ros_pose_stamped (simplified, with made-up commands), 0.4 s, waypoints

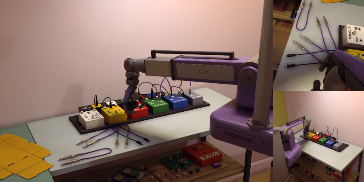R 587 73 104, -59 -20 -78, 55 60 -58, 10, tips 17 28 104, 17 68 105, 6 37 87, -8 31 79, -18 33 70. Base. Camera -465 1308 797, 61 -71 -34, -76 -65 -2
pose: {position: {x: 0.5875, y: 0.0727, z: 0.1039}, orientation: {x: -0.385, y: -0.861, z: 0.227, w: 0.242}}
gripper: {position: 0.0098}
thumb: {thumb_x: 0.0170, thumb_y: 0.0275, thumb_z: 0.1038}
index: {index_x: 0.0175, index_y: 0.0680, index_z: 0.1053}
middle: {middle_x: 0.0063, middle_y: 0.0366, middle_z: 0.0868}
ring: {ring_x: -0.0084, ring_y: 0.0314, ring_z: 0.0785}
little: {little_x: -0.0183, little_y: 0.0327, little_z: 0.0702}
base: {forward: 0.0000, left: 0.0000, turn_left: 0.000}

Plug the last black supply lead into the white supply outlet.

pose: {position: {x: 0.5875, y: 0.0726, z: 0.1039}, orientation: {x: -0.385, y: -0.861, z: 0.227, w: 0.241}}
gripper: {position: 0.0103}
thumb: {thumb_x: 0.0170, thumb_y: 0.0274, thumb_z: 0.1038}
index: {index_x: 0.0170, index_y: 0.0683, index_z: 0.1050}
middle: {middle_x: 0.0062, middle_y: 0.0371, middle_z: 0.0870}
ring: {ring_x: -0.0084, ring_y: 0.0314, ring_z: 0.0784}
little: {little_x: -0.0181, little_y: 0.0329, little_z: 0.0705}
base: {forward: -0.0148, left: -0.0329, turn_left: 0.000}
